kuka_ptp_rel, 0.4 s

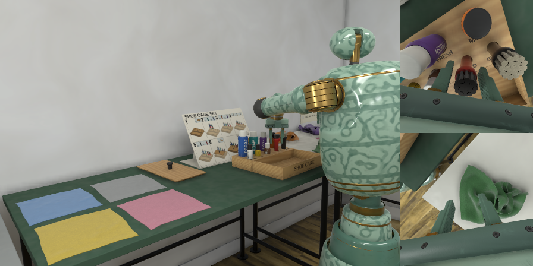R joints 89 72 -76 115 129 -117 21, 430 -358 186, 1 1 -100, 87 -50 0, 44. L joints 86 -5 -82 64 111 -112 64, 512 -71 109, 0 0 -100, -64 -77 0, 45. Torso joints 301. Base. Camera -557 1256 466, 78 -60 -18, -61 -79 -3

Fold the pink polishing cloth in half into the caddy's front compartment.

R: PTP_REL {A1 0.23, A2 -0.90, A3 -0.13, A4 0.80, A5 0.22, A6 -0.26, A7 0.85}
L: PTP_REL {A1 1.17, A2 0.06, A3 0.26, A4 0.30, A5 1.53, A6 -1.05, A7 0.76}
